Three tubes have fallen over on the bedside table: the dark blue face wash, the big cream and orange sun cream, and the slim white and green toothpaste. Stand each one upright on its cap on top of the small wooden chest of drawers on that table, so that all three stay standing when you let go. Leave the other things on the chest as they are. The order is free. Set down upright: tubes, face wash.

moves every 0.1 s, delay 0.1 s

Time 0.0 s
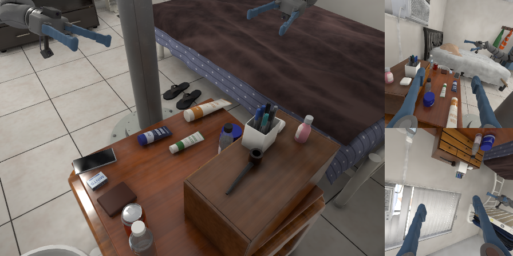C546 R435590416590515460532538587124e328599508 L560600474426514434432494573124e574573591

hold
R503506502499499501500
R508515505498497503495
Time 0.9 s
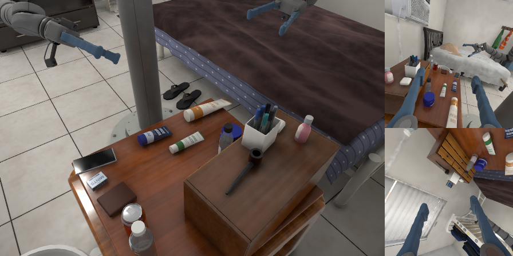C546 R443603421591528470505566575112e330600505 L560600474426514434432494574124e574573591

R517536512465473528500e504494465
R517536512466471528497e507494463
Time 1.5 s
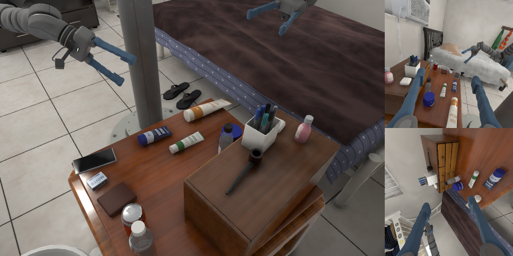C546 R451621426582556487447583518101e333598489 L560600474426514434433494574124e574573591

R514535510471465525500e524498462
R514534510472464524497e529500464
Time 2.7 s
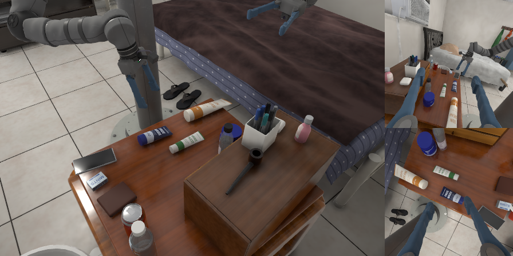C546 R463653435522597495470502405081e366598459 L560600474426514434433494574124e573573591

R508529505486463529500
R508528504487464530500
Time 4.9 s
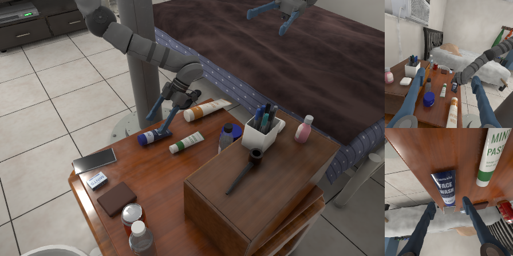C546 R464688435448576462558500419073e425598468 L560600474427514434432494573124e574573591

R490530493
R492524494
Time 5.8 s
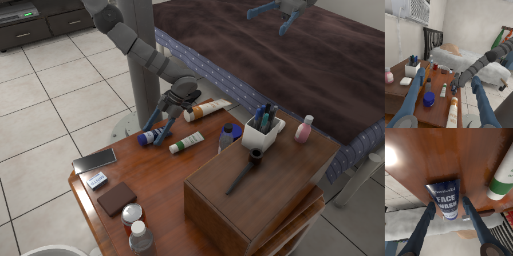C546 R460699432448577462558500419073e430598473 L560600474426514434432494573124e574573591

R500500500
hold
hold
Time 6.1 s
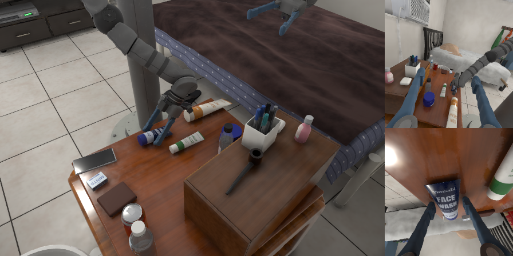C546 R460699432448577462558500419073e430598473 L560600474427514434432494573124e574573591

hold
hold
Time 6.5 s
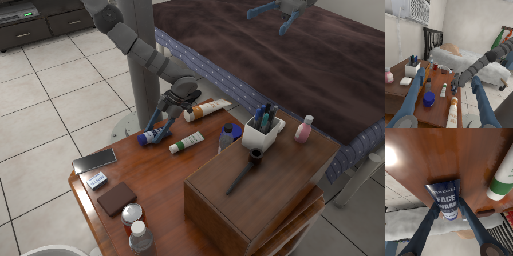C546 R460699432448577462558500419047e430598473 L560600474427514434432494573124e574573591

R503475502
R504464503
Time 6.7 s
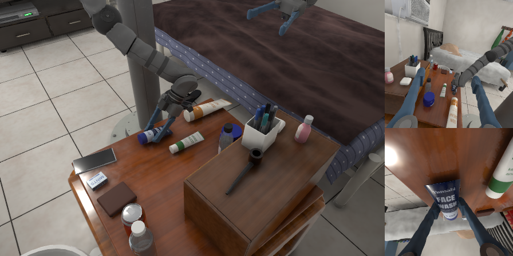C546 R460697432448577462558500419047e429598472 L560600474426514434432494573124e573573591

R505458503
R504460503e482498484
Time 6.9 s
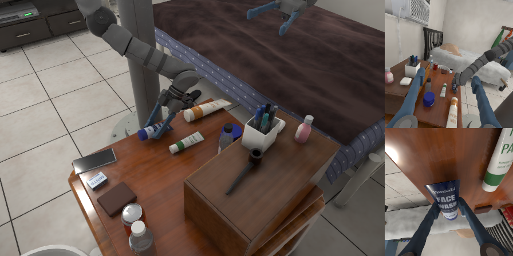C546 R461692433448577462559500419047e425599469 L560600474426514434432494573124e573573591

R503469502
R502481501
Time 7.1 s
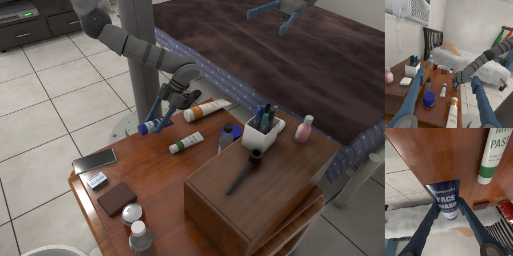C546 R462685433449577462559499419047e421599467 L560600474426514434432494573124e573573591

hold
hold
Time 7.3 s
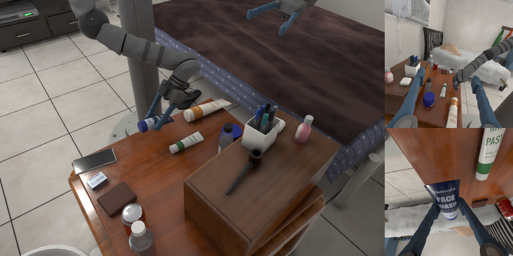C546 R462682433448577462559500419047e420598465 L560600474426514434432494573124e573573591

hold
hold
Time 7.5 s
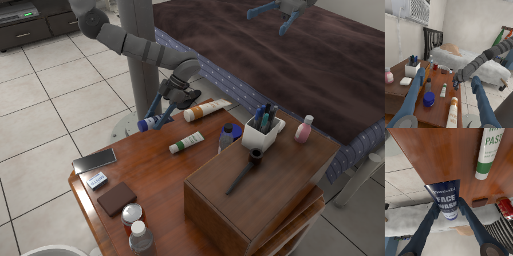C546 R462682433448577462558500419047e420598465 L560600474426514434432494573124e573573591

R504494492
R509487482500501498500
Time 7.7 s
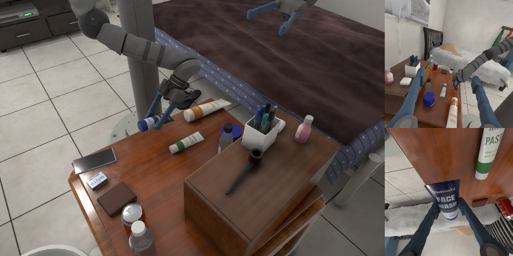C546 R462682433448577462558500419047e420598465 L560600474426514434432494573124e573573591

R517477470499506491500
R522470461498511482500
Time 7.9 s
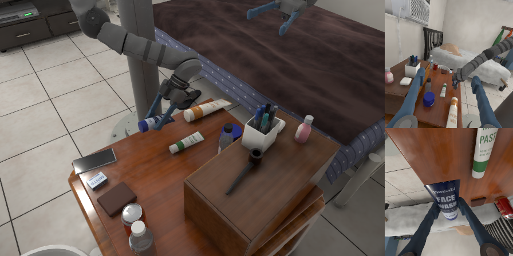C546 R464680430449577463558499419047e421597464 L560600474427514434432494573124e574573591

R525467456496517473500
R527465454495521466500
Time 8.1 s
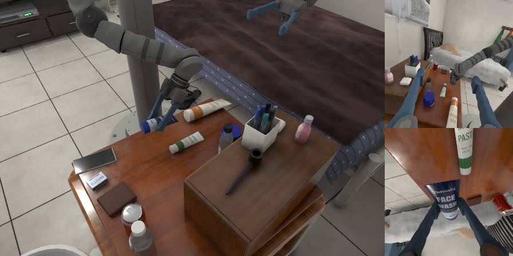C546 R467675424454582465552493415047e420595461 L560600474427514434432494573124e573573591

R528465454494523462500
R528465453494524460500
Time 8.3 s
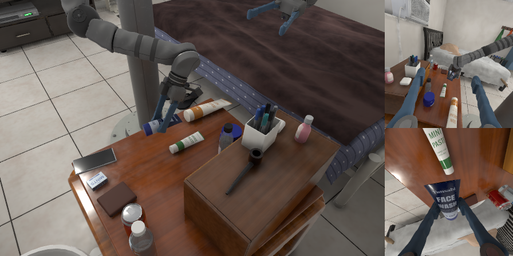C546 R471670417466588467539482410047e416592456 L560600474427514434432494573124e574573591

R528465453494524460500
R529464452494525459500e462491481
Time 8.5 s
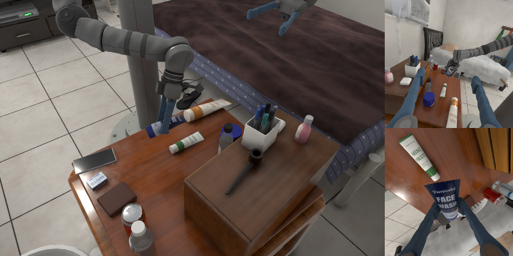C546 R476665410481593468522472407047e410591451 L560600474427514434432494573124e574573591

R529464452494525459500
R529464452494525459500
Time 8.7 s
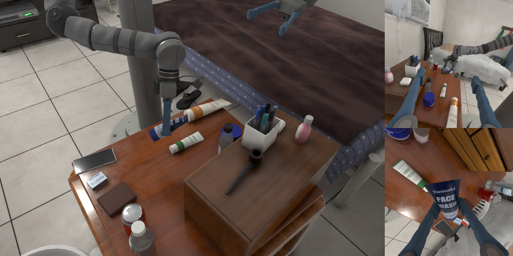C546 R480659402497594466502466406047e404589448 L560600474427514434432494573124e574573591

R529465452494525459500
R530465452493525459500
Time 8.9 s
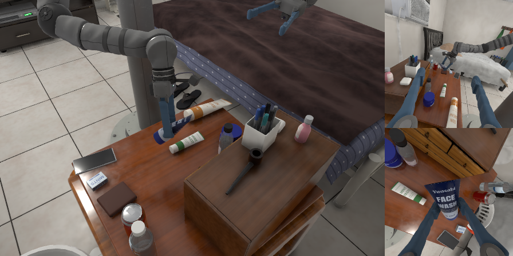C546 R485654395512592462482465408047e399588447 L560600474427514434432494573124e574573591

R530465451493525459500
R530466450493524459500
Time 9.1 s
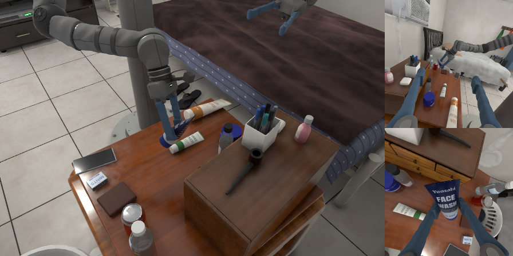C546 R489648387526586456462468413047e395588446 L560600474427514434432494573124e574573591

R529467450493524459500
R531469448493524459500
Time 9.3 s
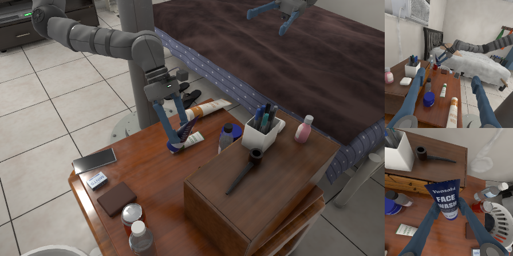C546 R494643379538577449444475421047e394590447 L560600474427514434432494573124e574573591

R535476444494521464500
R539484441495517471500
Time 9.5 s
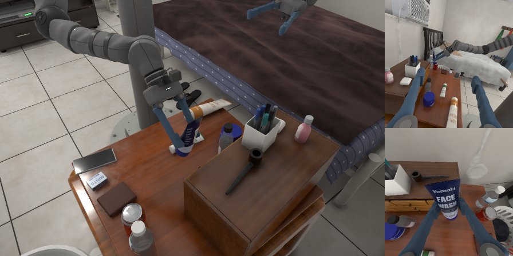C546 R499638371546566441430487430047e395591449 L560600474427514434432494573124e574573591

R538500446497511481500
R534514456498506490500
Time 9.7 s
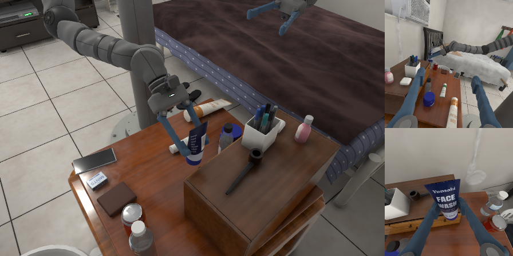C546 R505635361550557435423497437047e401591450 L560600474427514434432494573124e574573591

R523522472
R513524485
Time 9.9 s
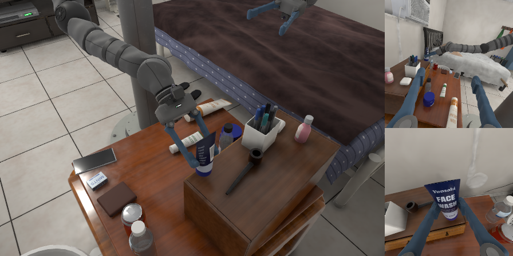C546 R510637354551554433421501439047e411588449 L560600474426514434432494573124e574573591

R505521495
R502518499
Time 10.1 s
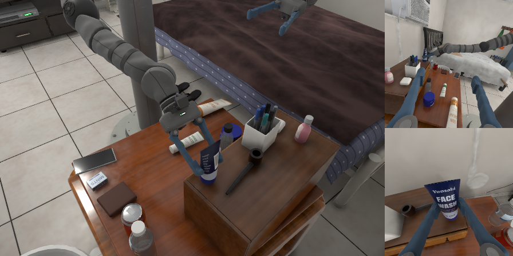C546 R512641351551554433420501440047e418584449 L560600474426514434433494574124e573573591

R501512500
hold
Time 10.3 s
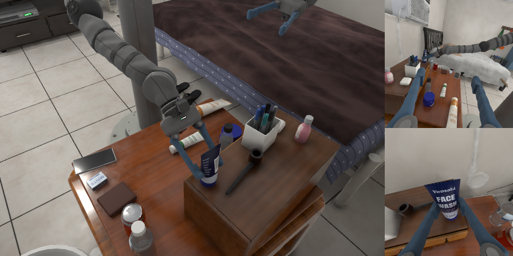C546 R512644351551553433420501440047e421583450 L560600474426514434433494574124e574573591

hold
hold
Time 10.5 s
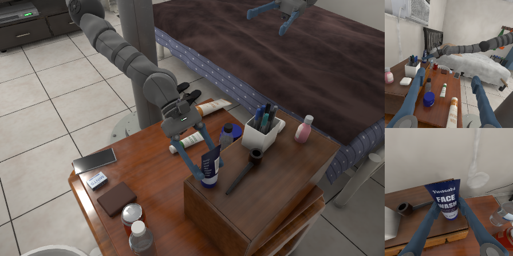C546 R513644351551553433420500440047e422583450 L560600474427514434432494573124e574573591

hold
R499503501500500500521
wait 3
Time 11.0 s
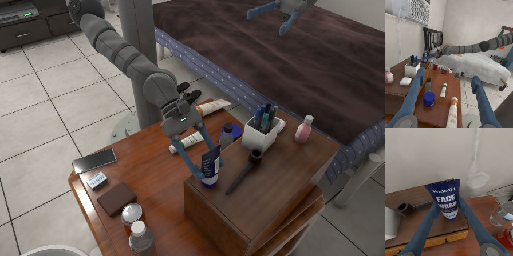C546 R513644351551553433420500440047e422583450 L560600474427514434432494573124e574573591

hold
R500501500
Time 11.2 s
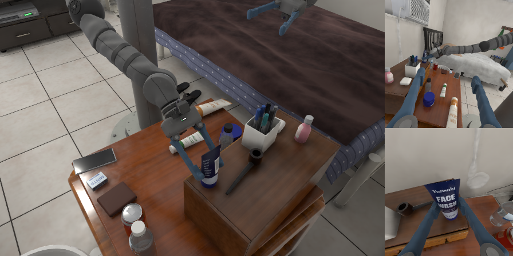C546 R512645351551553433420500440056e422583450 L560600474427514434432494573124e574573591

R500500501 L499501499
R497497505 L494506495500499503500
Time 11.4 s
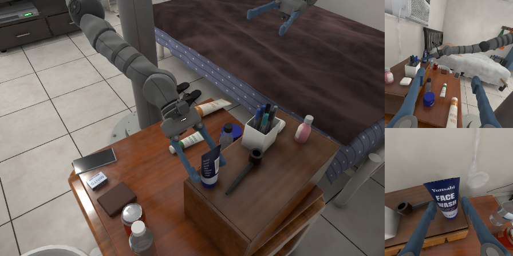C546 R512645351551553433420500440068e422583450 L560600474426514434432494573124e574573591

R492493510e474514500 L486513489501497508494
R487489515 L478522482504491514500
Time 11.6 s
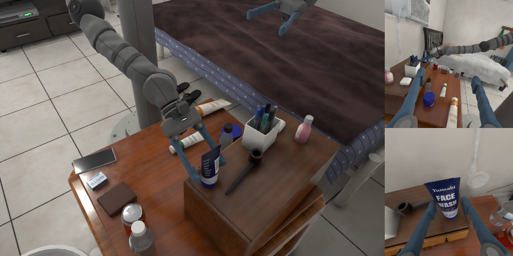C546 R512645352551553433420500439068e421583450 L560601473427514434432493573124e573573591

R483486519 L472528477507485520488
R474482525500501500500 L469532474510479526500
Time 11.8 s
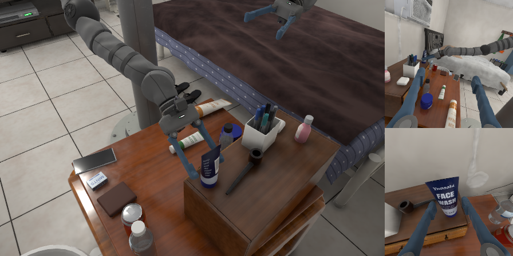C546 R510643354551553433420500440068e416586450 L557603471428510432431488571123e571577590

R463477528 L468533473513476530495
R446473527500504500500 L469534474515474533500
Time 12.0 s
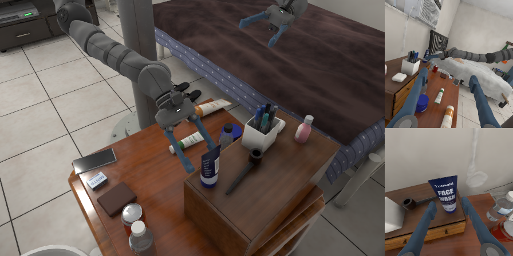C546 R508641357551553433420500440068e409590451 L552608467434505425427476564112e567583591

R432471524500505500500e425521513 L471533474516473535495
R421472517500507500500e423515513 L472533475517473536500
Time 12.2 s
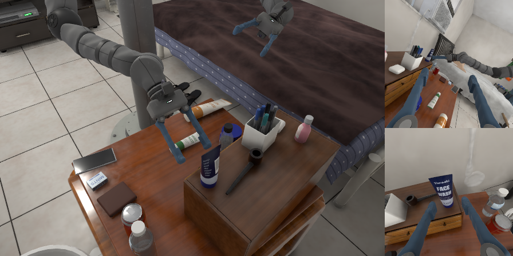C546 R500637362550554432419500441068e399595453 L547614463444501417425459551107e561589593

R416475510500508500500e425507512 L473532476518474537495
R419479504500508500500e432501511 L473533477520475538500
